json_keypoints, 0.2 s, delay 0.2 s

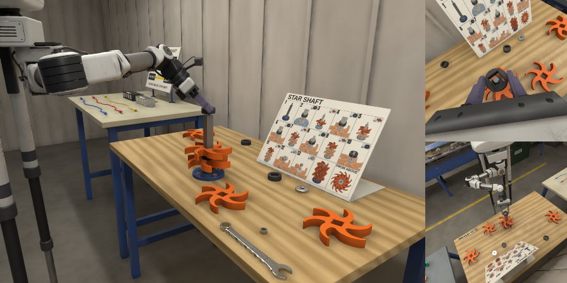R 751 -106 247, 67 -10 -74, -15 -99 0, 46. Base. Camera 471 -1142 446, 26 92 -29, 96 -28 0
{"arm": {"points": [670.7, -93.3, 335.3, 755.7, -72.9, 246.6, 745.6, -138.6, 246.7]}, "base": [0.0, 0.0, 0.000]}

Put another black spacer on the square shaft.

{"arm": {"points": [670.3, -90.7, 328.1, 754.4, -78.2, 239.1, 745.0, -132.4, 239.6]}, "base": [0.1, -0.1, 0.000]}
